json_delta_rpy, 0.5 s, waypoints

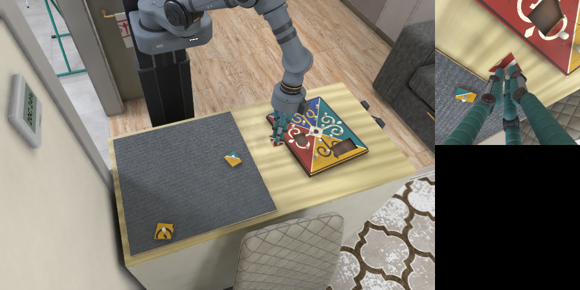R 586 285 85, 14 -9 -99, 7 99 -9, 11. Base. Camera 1136 -127 921, -56 19 -81, 32 95 0

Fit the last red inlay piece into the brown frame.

{"arm": {"position": {"x": -6.5, "y": 104.3, "z": -22.7}, "rotation": {"roll": -0.3, "pitch": -0.8, "yaw": 5.3}, "grip": 0.00}}
